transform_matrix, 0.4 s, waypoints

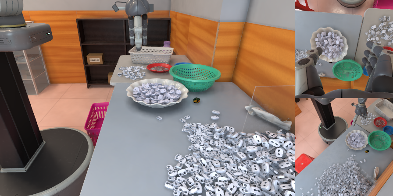R 600 -15 229, 1 -7 -100, -2 100 -7, 131, tips 0 -79 176, 30 75 178, 0 75 178, -30 75 178. Camera 614 -836 382, 3 89 -46, 100 -3 0
matrix: -1.000 -0.018 0.006 0.600 -0.018 0.998 -0.068 -0.015 -0.004 -0.068 -0.998 0.229; gripper: 0.131; thumb: 0.000 -0.079 0.176; index: 0.030 0.075 0.178; middle: 0.000 0.075 0.178; ring: -0.030 0.075 0.178

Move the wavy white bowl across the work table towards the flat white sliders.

matrix: -0.998 -0.054 0.031 0.621 -0.059 0.971 -0.231 0.000 -0.017 -0.232 -0.973 0.202; gripper: 0.104; thumb: 0.000 -0.069 0.176; index: 0.030 0.056 0.178; middle: 0.000 0.056 0.178; ring: -0.030 0.056 0.178
